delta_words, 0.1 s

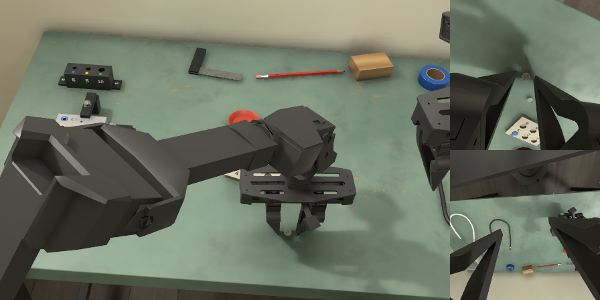R 270 422 346, 4 100 4, -99 4 -14, 66. L 125 653 427, 2 100 -1, -100 2 -2, 25. Camera 667, 4 75 66, 100 -5 0

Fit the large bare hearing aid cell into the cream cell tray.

R right 0 L tipaway 0 close 17
